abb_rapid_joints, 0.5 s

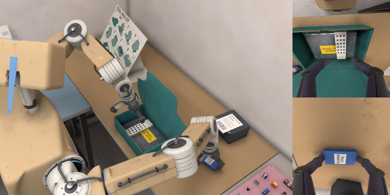R joints 102 18 -123 56 -52 14 34, 597 -262 17, 30 7 -95, -21 98 0, 78, tips 0 -50 146, 0 44 146. L joints 121 -5 -109 94 -70 9 98, 427 39 116, 30 0 -95, 0 100 0, 52, tips 0 34 146, 0 -34 146. Torso joints 418. Base. Camera -34 -668 1019, 43 59 -68, 83 -56 3
T_ROB_R: MoveAbsJ [101.7,18.0,-122.9,56.4,-52.4,14.2,33.8], vmax, fine, tool0;
T_ROB_R: g_MoveTo 78.2;
T_ROB_R: Set_thumb [0.0,-50.4,146.1];
T_ROB_R: Set_index [0.0,44.4,146.3];
T_ROB_L: MoveAbsJ [121.4,-4.6,-109.0,93.8,-69.5,9.4,98.3], vmax, fine, tool0;
T_ROB_L: g_MoveTo 51.8;
T_ROB_L: Set_thumb [0.0,34.1,145.7];
T_ROB_L: Set_index [0.0,-34.4,146.3];
Set_torso [418.1];
Set_base [0.0,0.0,0.0];

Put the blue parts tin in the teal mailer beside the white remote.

T_ROB_R: MoveAbsJ [104.4,18.5,-122.1,57.7,-54.8,15.1,33.9], vmax, fine, tool0;
T_ROB_R: g_MoveTo 63.2;
T_ROB_R: Set_thumb [0.0,-29.4,144.0];
T_ROB_R: Set_index [0.0,14.7,141.4];
T_ROB_L: MoveAbsJ [121.5,-4.6,-109.0,93.9,-69.5,9.4,98.3], vmax, fine, tool0;
T_ROB_L: g_MoveTo 51.4;
T_ROB_L: Set_thumb [0.0,34.7,145.7];
T_ROB_L: Set_index [0.0,-34.0,146.2];
